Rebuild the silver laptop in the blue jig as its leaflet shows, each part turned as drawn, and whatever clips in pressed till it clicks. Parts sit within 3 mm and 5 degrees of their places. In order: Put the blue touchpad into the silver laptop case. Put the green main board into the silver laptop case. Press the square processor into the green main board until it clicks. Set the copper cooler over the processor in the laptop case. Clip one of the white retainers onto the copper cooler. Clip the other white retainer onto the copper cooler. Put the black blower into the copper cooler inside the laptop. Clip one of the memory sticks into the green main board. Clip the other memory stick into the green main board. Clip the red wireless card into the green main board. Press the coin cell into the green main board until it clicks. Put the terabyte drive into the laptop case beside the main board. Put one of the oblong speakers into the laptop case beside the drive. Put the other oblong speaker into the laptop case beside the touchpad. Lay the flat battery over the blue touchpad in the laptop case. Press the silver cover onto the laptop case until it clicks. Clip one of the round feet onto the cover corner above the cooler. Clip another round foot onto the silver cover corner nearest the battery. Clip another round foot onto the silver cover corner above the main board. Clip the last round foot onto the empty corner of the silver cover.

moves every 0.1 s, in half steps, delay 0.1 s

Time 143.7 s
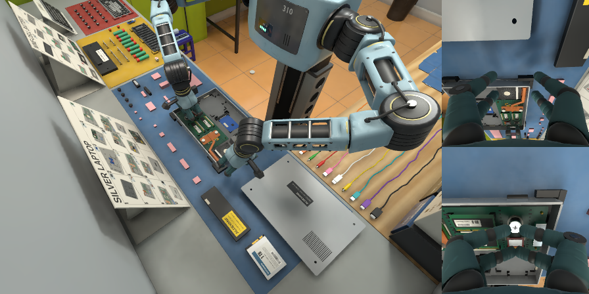C556 R468684407508600505441501581010t519487609i519513609m481507608r481494608e450606476 L511672340487597519418500443057t518537631i519464631m481463631r481536631e591596324

L543502357485500490500
L543502357486498489500
L543502357486498491500
L542502359486500491500
L541500360486500491500
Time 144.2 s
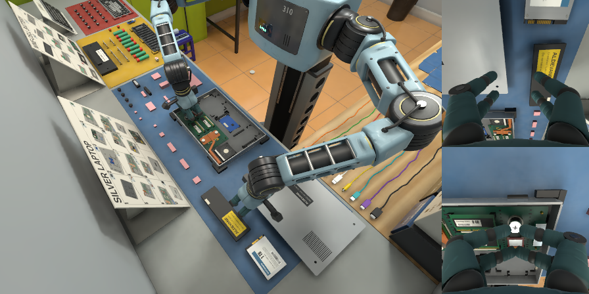C556 R468684407508600505441500581010t519487609i519513609m481507608r481494608e450606476 L520673308493599510418501443057t518537631i519464631m481463631r481536631e594596324

L541502365486500491500
L536508383486500491500
L528512407
L517514442490500496500
L508510469
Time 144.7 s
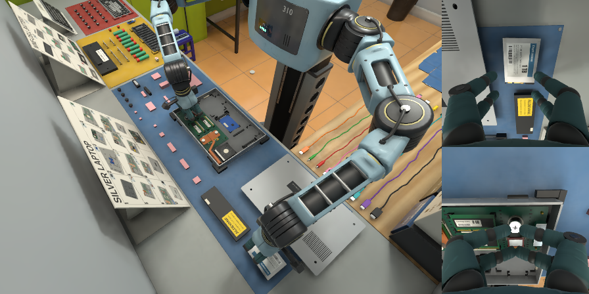C556 R468684407508600506441500581010t519487609i519513609m481507608r481494608e450606476 L528674281499600503418501443057t518537631i519464631m481463631r481536631e588599324

hold
L501502498
hold
hold
hold
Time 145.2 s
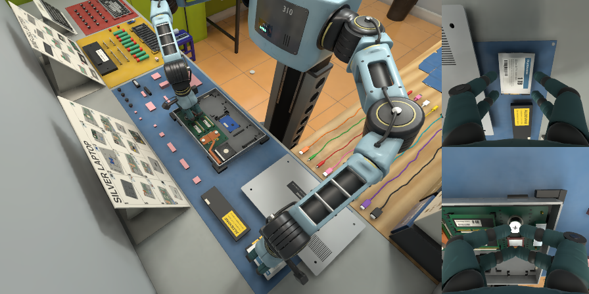C556 R468684407508600506441500581010t519487609i519513609m481507608r481494608e450606476 L529676276500600500418500443057t518537631i519464631m481463631r481536631e586600324

hold
hold
L500496504
hold
L500496504
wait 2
R500502504500492500500
R500504504500484500500
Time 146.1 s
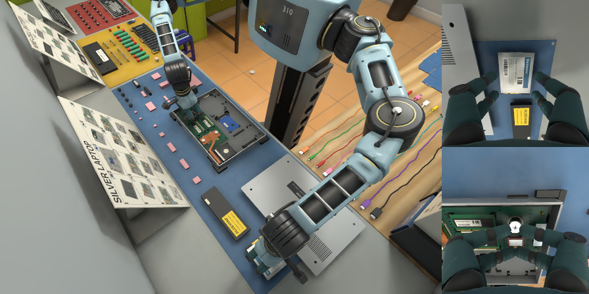C556 R468684407508600506441500580010t519487609i519513609m481507608r481494608e450606476 L529676276500600500418500443057t518537631i519464631m481463631r481536631e586600324

R498506506501478498500
R498506506501478498500
R500508504
R501508503
R501508503
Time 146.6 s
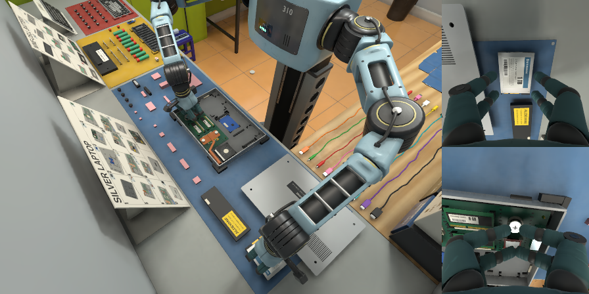C556 R468685408508599507430500572010t519487609i519513609m481507608r481494608e450606475 L529676276500600500418500443057t518537631i519464631m481463631r481536631e586600324

R501506503
Rt500501499i500496497
hold
hold
Ri500497498
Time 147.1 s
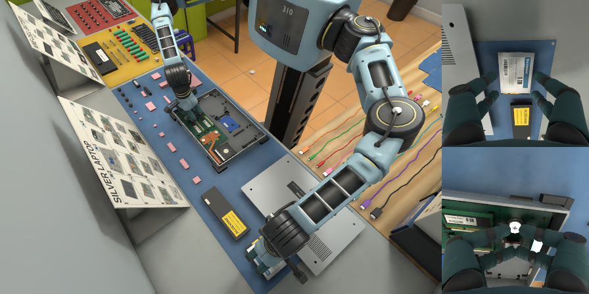C556 R468687408508599507430500572010t519487609i519512608m481507608r481494608e450607475 L529676276500600500418500443057t518537631i519464631m481463631r481536631e586600324

Rt500501500i500499500m500499500r500501500
Rt500499500i500501500m500501500r500499500
Rt500497500i500504500m500503500r500497500
Rt500495500i500505500m500505500r500495500
Rt500497500i500503500m500509500r500491500
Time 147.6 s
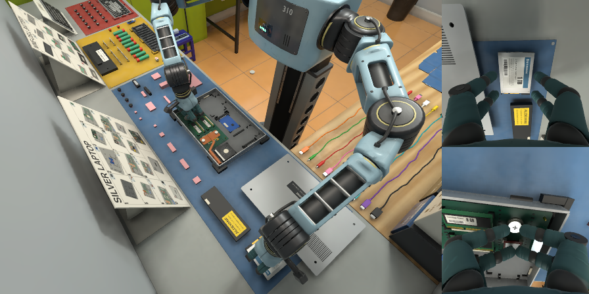C556 R468686408508599507430500572013t519485609i519514608m481508608r481492608e450607475 L529676276500600500418500443057t518537631i519464631m481463631r481536631e586600324

hold
Ri500501501r500494501
Rm500503501
hold
R501498503
R501496503
R501494503502500501500
